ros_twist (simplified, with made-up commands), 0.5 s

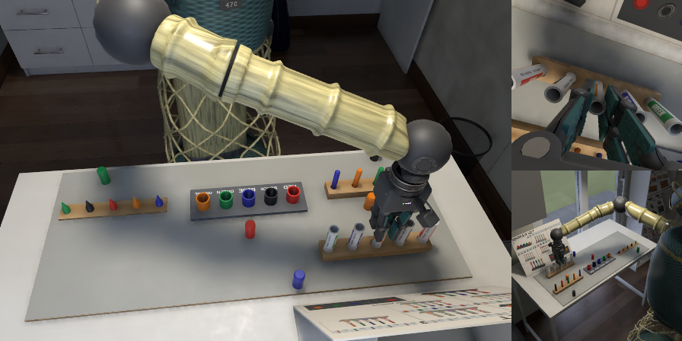R 833 135 96, 0 1 -100, -20 -98 -1, 17. Camera 1170 -268 781, -61 22 -76, 32 95 2

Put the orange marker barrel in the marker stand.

twist: {linear: {x: -0.011, y: -0.015, z: 0.159}, angular: {x: 0.00, y: 0.00, z: 0.00}}
gripper: {position: 0.009}
